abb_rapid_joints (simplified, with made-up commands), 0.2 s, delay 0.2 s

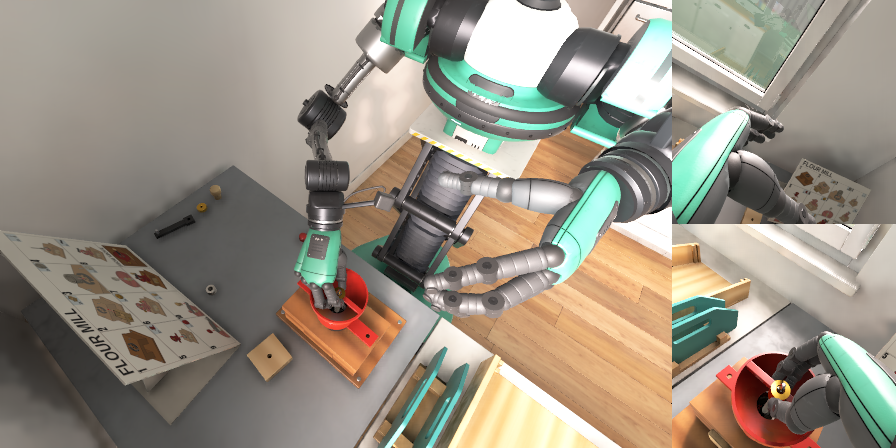R joints 35 24 -36 103 36 -73 34, 519 -30 199, -4 31 -95, 97 24 4, 15, tips 15 30 124, 23 61 125, 5 61 125, -10 43 56, -22 41 51. L joints 65 49 -37 117 -124 61 -74, 535 79 535, 33 -88 -35, -93 -37 4, 96, tips 15 12 123, 21 -106 124, 4 -106 125, -13 -107 122, -28 -104 102. Torso joints 368. Base. Camera 733 87 775, -48 -30 -82, -59 81 5
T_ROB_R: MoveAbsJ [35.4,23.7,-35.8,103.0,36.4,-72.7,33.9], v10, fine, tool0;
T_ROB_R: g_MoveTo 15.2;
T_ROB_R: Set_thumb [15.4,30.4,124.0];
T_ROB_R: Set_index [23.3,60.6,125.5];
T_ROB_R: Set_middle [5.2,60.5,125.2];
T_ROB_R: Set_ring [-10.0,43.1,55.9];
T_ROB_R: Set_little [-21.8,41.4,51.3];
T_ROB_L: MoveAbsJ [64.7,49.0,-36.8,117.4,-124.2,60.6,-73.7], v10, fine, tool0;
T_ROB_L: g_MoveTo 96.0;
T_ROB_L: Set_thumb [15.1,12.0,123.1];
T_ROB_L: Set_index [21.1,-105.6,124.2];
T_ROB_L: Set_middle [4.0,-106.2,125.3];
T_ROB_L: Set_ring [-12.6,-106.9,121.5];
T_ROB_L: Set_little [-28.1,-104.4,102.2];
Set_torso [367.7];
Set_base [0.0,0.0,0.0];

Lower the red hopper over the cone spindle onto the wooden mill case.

T_ROB_R: MoveAbsJ [34.9,24.0,-35.3,102.5,38.2,-71.1,32.1], v10, fine, tool0;
T_ROB_R: g_MoveTo 0.5;
T_ROB_R: Set_thumb [18.3,54.3,115.2];
T_ROB_R: Set_index [21.2,47.9,121.0];
T_ROB_R: Set_middle [5.2,48.1,119.4];
T_ROB_R: Set_ring [-10.3,42.6,56.0];
T_ROB_R: Set_little [-21.2,40.7,51.6];
T_ROB_L: MoveAbsJ [64.7,49.1,-36.8,117.5,-124.2,60.7,-73.6], v10, fine, tool0;
